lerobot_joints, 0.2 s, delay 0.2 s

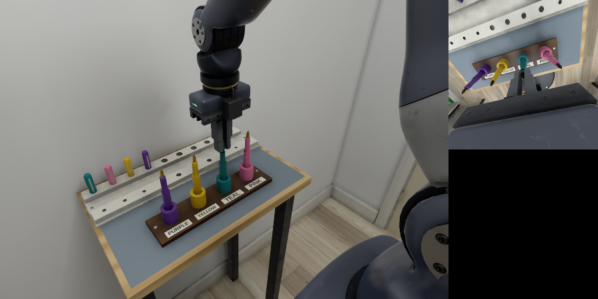R joints 3 31 99 0 50 -4, 463 -22 120, 0 0 -100, 0 -100 0, 9. Torso joints 517. Base. Camera 81 258 434, 66 -49 -57, -61 -79 -3
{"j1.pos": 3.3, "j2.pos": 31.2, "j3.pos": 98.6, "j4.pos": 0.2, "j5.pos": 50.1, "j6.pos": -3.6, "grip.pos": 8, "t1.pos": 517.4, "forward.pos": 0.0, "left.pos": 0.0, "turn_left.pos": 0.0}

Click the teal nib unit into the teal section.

{"j1.pos": 3.4, "j2.pos": 32.2, "j3.pos": 99.1, "j4.pos": 0.2, "j5.pos": 48.6, "j6.pos": -3.6, "grip.pos": 0, "t1.pos": 517.4, "forward.pos": 0.1, "left.pos": 0.1, "turn_left.pos": 0.0}
